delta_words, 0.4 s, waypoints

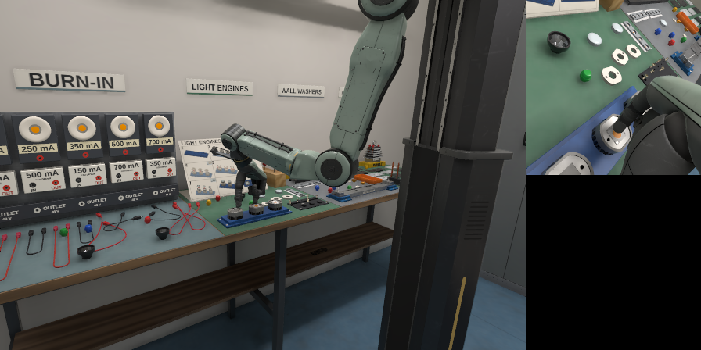R -50 359 1036, -9 99 -11, 61 14 78, 49, tips 19 10 149, 19 103 150, 8 52 89, -13 48 79. Base. Camera 1233, 0 24 97, 100 -2 0

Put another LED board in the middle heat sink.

R right 1 down 8 away 1 cw 1 close 1t500500500i500500500m500500500r500500500 B500500500
